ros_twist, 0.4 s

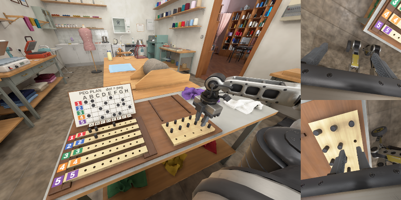R 257 -465 78, 0 1 -100, -97 26 0, 28. L 333 228 183, 0 0 -100, 0 -100 0, 110. Base. Head -36 33. Camera 112 -52 440, 68 -49 -55, -59 -81 0

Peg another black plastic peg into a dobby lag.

right_twist: {linear: {x: -0.066, y: -0.116, z: -0.018}, angular: {x: -0.02, y: -0.01, z: 0.00}}
right_gripper: {position: 0.028}
left_twist: {linear: {x: 0.000, y: 0.000, z: 0.000}, angular: {x: 0.00, y: 0.00, z: 0.00}}
left_gripper: {position: 0.110}
cmd_vel: {linear: {x: 0.000, y: 0.000}, angular: {z: 0.000}}
head: {pan: 0.00, tilt: 0.00}
